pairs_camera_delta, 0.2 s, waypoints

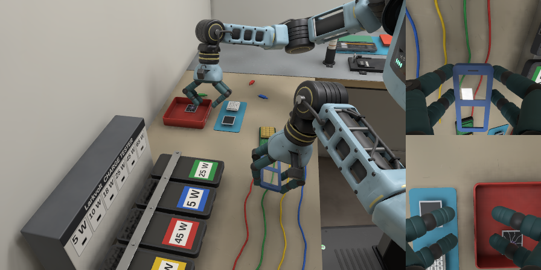R 12 -84 976, -4 94 33, -96 -12 23, 37, tips 19 -26 111, 19 27 111, -19 26 110, -19 -27 111. L 148 95 698, -24 70 67, -96 -28 -5, 40, tips 18 28 130, 19 -29 131, -19 -29 131, -19 28 131. Base. Camera 577, -6 -79 -61

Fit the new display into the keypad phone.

R: position x=+49 y=+23 z=-27 rotation rx=-0.9 ry=+0.4 rz=-0.1 grip=+1 thumb thumb_x=+0 thumb_y=-1 thumb_z=+0 index index_x=+0 index_y=+0 index_z=+0 middle middle_x=+0 middle_y=+1 middle_z=+0 ring ring_x=+0 ring_y=-1 ring_z=+1 | L: position x=+0 y=+0 z=+0 grip=-15 thumb thumb_x=+0 thumb_y=-42 thumb_z=-23 index index_x=+1 index_y=+58 index_z=-51 middle middle_x=+0 middle_y=+58 middle_z=-50 ring ring_x=+0 ring_y=-57 ring_z=-48
